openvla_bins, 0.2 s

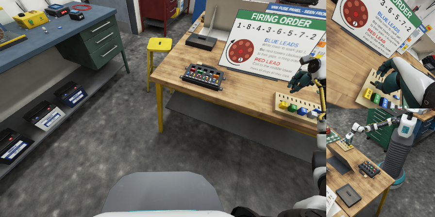R 598 -94 582, 0 59 81, 47 -71 52, 18, tips 15 30 125, 24 63 125, 6 64 125, -10 40 66, -21 39 60. Base. Camera 531, 0 -59 -81

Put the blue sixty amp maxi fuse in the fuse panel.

160 143 120 128 128 128 49 128 128 128 128 128 128 128 128 128 128 128 128 128 128 128 128 128 128
